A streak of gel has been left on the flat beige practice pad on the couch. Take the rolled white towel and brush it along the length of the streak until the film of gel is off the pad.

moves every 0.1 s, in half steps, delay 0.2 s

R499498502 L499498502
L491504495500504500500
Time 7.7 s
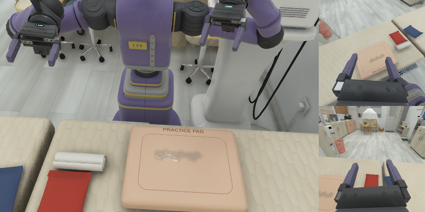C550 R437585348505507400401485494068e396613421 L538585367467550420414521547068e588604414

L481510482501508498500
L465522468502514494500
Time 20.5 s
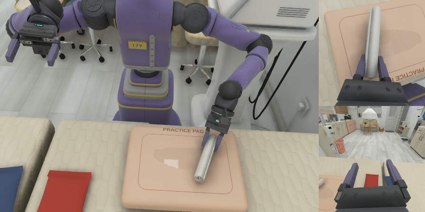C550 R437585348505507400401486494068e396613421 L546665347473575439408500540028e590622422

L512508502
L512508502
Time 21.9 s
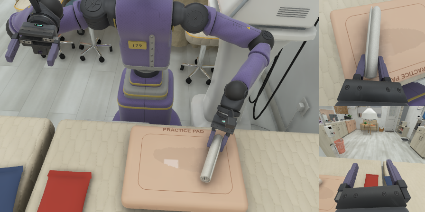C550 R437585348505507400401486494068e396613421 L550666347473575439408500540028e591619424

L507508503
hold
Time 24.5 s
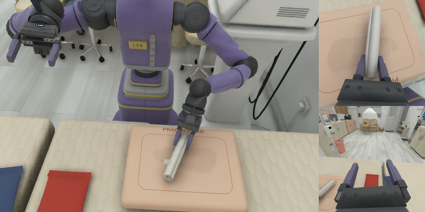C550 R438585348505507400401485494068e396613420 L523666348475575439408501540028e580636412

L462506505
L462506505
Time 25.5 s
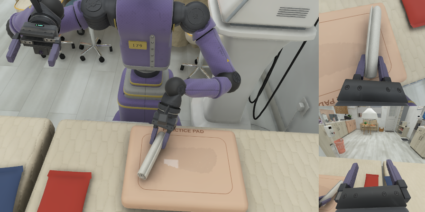C550 R437585348505507400401485494068e396613420 L505666348475575439408501540028e566644403

L484506503
L487506501
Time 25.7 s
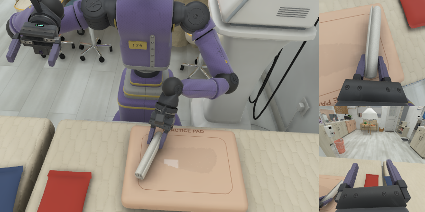C550 R437585348505507400401485494068e396613420 L503666348475575439408501539028e564645402

L490506503
hold
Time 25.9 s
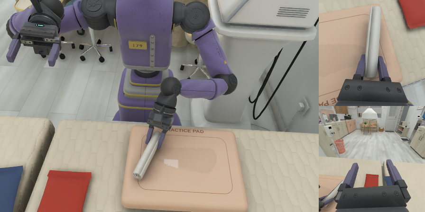C550 R437585348505507400401485494068e396613420 L502666348475575439408501539028e563645401

hold
hold
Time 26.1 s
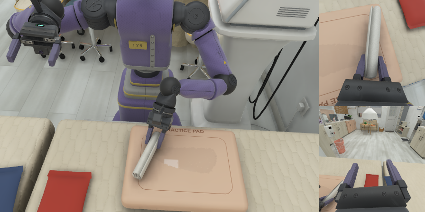C550 R438585348505507400401485494068e396613420 L502666348475575439408501539028e562645401

L495504502
L499504502
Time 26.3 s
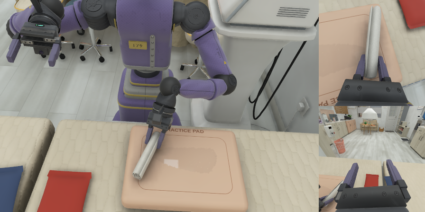C550 R438585348505507400401485494068e396613420 L502666348475575439408501539028e562645401

L507506503
L518506503
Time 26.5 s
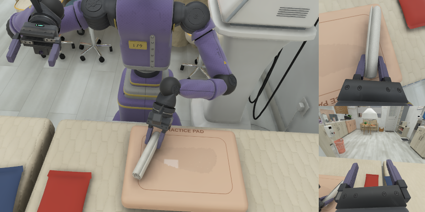C550 R437585348505507400401485494068e396613420 L502666348475575439408501539028e562645401

L530504501
R503498503 L538506502
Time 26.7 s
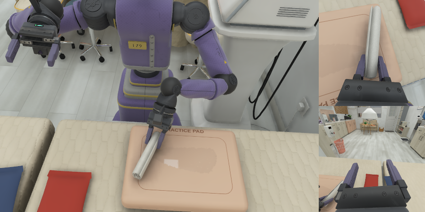C550 R437585348505507400401486494068e396613421 L502666349474575440408500540027e563645401

R504498501 L540506500
L540506500
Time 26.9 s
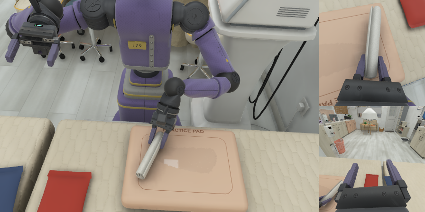C550 R437585348505507400401486494068e396613420 L506666348473575440408500540027e565644403

R501498503 L539506500
R501498503 L538506502
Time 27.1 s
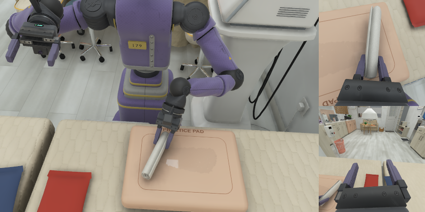C550 R437585348505507400401485494068e396613420 L510666348473575440408500540027e569643405

L539506500
L540506500
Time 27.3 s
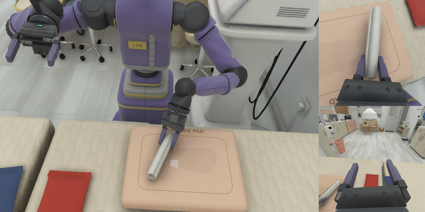C550 R437585348505507400401485494068e396613421 L513666348473575440408500540027e572642406

L540506500
L540506500
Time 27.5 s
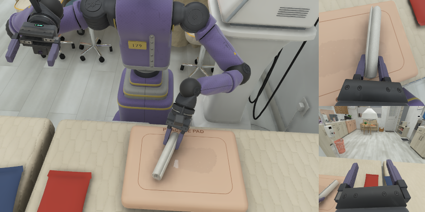C550 R437585348505507400401485494068e396613420 L517666348473575440408500540027e574640408

L540506500
L540506500
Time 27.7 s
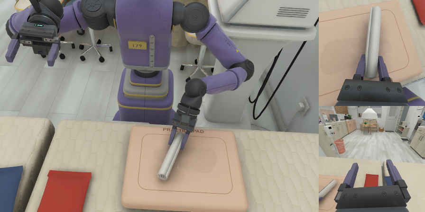C550 R437585348505507400401485494068e396613420 L521666348473575440408500540027e577638410

L539508500
L539506500
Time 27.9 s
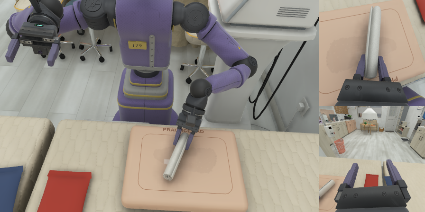C550 R437585348505507400401486494068e396613421 L525666348473575440408500540027e580636413

L540506500
L542506501
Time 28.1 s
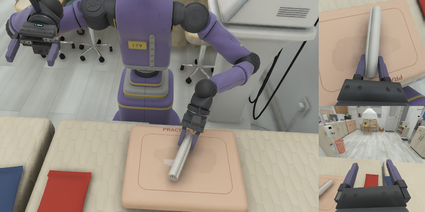C550 R437585348505507400401486494068e396613421 L528666348473575440408500540027e582634414

L540506500
L540506500
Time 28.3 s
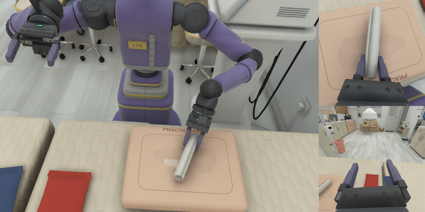C550 R437585348505507400401485494068e396613421 L532666348473575440408500540027e584632416

L540506502
L540508502
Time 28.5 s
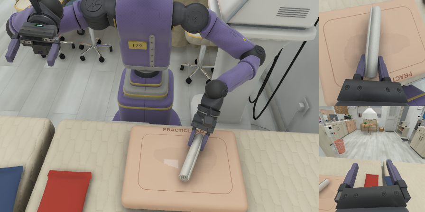C550 R437585348505507400401485494068e396613421 L536666348473575440408500540027e586630418

L540508500
L540506500
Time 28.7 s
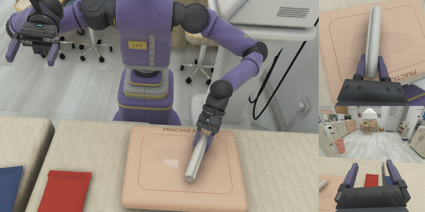C550 R437585348505507400401486494068e396613421 L540666348473575439408500540027e588627420

L540506500
L536506501
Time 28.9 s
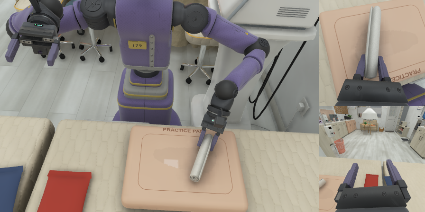C550 R437585348505507400401486494068e396613421 L544666348473575440408500540027e589625422

L529506502
L525508503
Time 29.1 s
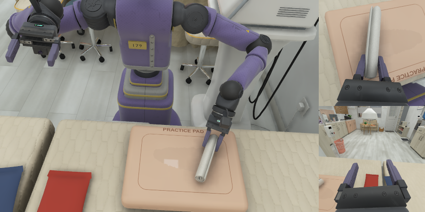C550 R437585348505507400401485494068e396613420 L547666347473575440408500540027e590622423

L521506501
L519506501
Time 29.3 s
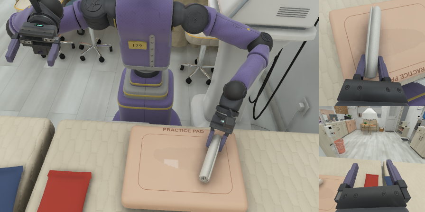C550 R437585348505507400401486494068e396613421 L550666347473575439408500540027e591621424

L516508502
L514508503
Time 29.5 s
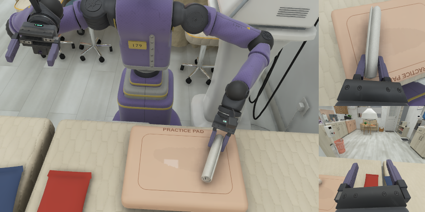C550 R437585348505507400401486494068e396613421 L552666347473575439408500540027e591620425

L512508502
L512508502
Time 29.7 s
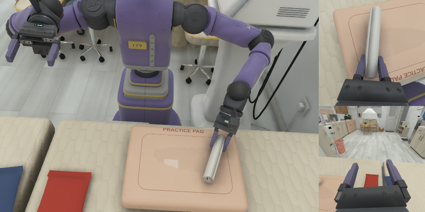C550 R437585348505507400401486494068e396613421 L553666347473575439408500540027e591619425

L515508501
L514508503
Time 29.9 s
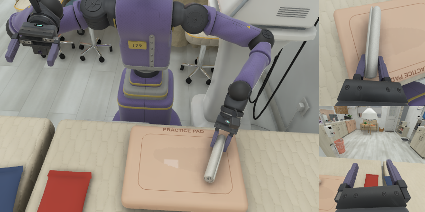C550 R437585348505507400401486494068e396613421 L553666347473575439408500540027e591619425

L512508502
L512508502
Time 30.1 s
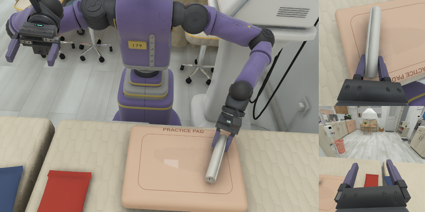C550 R437585348505507400401485494068e396613420 L554666347473575439408500540027e591618425

L512508502
L510508502
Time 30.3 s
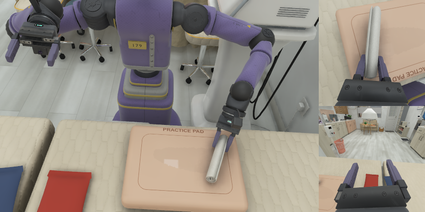C550 R437585348505507400401486494068e396613420 L555666347473575439408500540027e591618426

hold
L507508503
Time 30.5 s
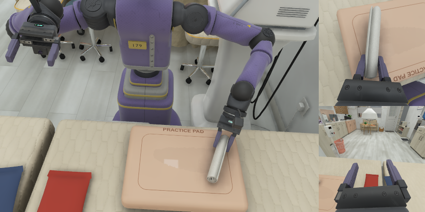C550 R437585348505507400401486494068e396613420 L555666347473575439408500540027e592618426

hold
hold
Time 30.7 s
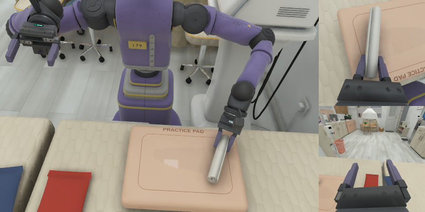C550 R437585348505507400401485494068e396613420 L556666347473575439408500540027e592618426

hold
hold
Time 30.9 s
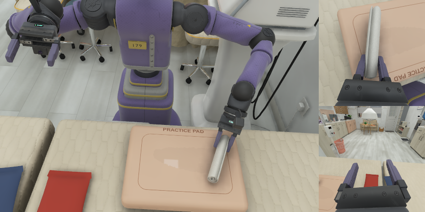C550 R437585348505507400401486494068e396613420 L556666347473575439408500540027e592618426

L493490502
L474474501501502498500
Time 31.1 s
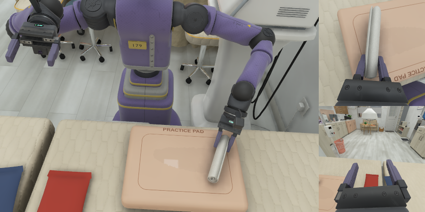C550 R437585348505507400401486494068e396613420 L556666347473575439408500540027e592618426

L442466500498514499500
L417470499496524499500
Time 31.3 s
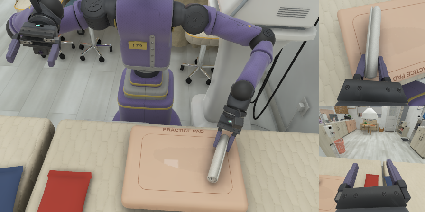C550 R437585348505507400401485494068e396613420 L554664347474576440408500540027e592618426

R499500504 L405482496494532498500
L403492495494536498500
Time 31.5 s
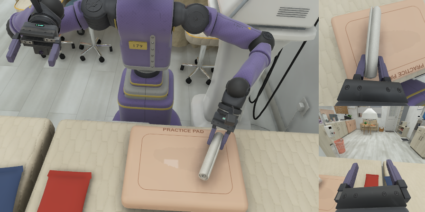C550 R438585348505507400401485494068e396613421 L547661347470575441411501546027e591620424

L403496497494536498500
L403498497494534498500
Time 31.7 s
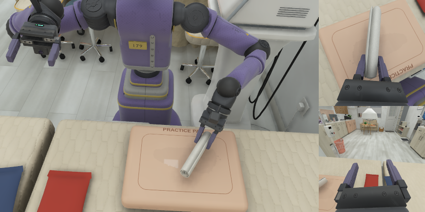C550 R437585348505507400401485494068e396613421 L536659346464575444418503557027e588625419

L403498497494536498500
L403498497494536498500
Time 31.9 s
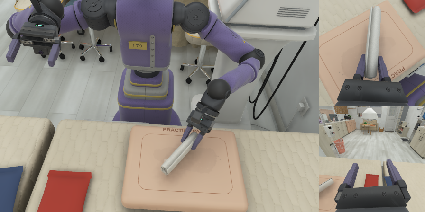C550 R437585348505507400401485494068e396613421 L526659345458574448426505567027e584630414

L405498498494534498500
L405496498494534498500
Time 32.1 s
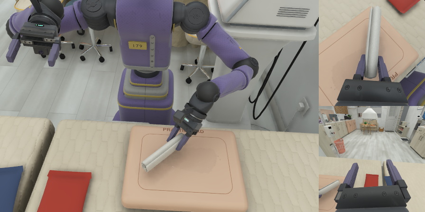C550 R437585348505507400401485494068e396613421 L515659345452574453436507577027e579634408

L406496499494536498500
L406498499494536498500
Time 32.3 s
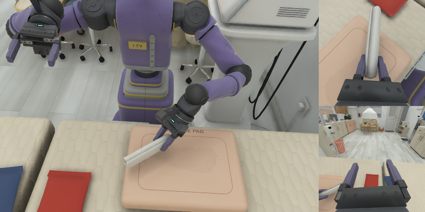C550 R437585348505507400401485494068e396613421 L504659345447574458447510584027e572636402

L406498499494534500500
L406498499494534500500
